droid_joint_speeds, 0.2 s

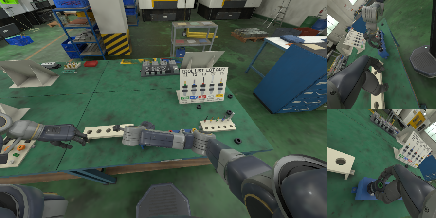R joints -9 45 -71 85 5 -106 95, 425 71 143, -1 0 -100, 93 -36 -1, 33, tips 14 22 124, 24 71 125, 6 70 125, -10 43 56, -22 42 51. L joints 94 61 -71 96 99 -101 -73, 341 373 254, 0 0 -100, -25 97 0, 40, tips 15 -19 124, 24 -74 125, 7 -74 125, -10 -40 66, -21 -39 60. Torso joints 734. Base. Camera 110 -6 741, 64 -6 -77, -9 -100 0

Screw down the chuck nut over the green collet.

[0.03, -0.01, -0.02, 0.02, 0.00, 0.03, -0.03, 0.80, -0.019, -0.102, 0.029, 0.008, 0.054, 0.015, 0.001, 0.050, 0.020, 0.000, 0.000, 0.000, 0.000, 0.000, 0.000, 0.00, 0.00, 0.00, 0.00, 0.00, 0.00, 0.00, 0.58, 0.000, 0.000, 0.000, 0.000, 0.000, 0.000, 0.000, 0.000, 0.000, 0.000, 0.000, 0.000, 0.000, 0.000, 0.000, 0.000, 0.000, 0.000, 0.00]
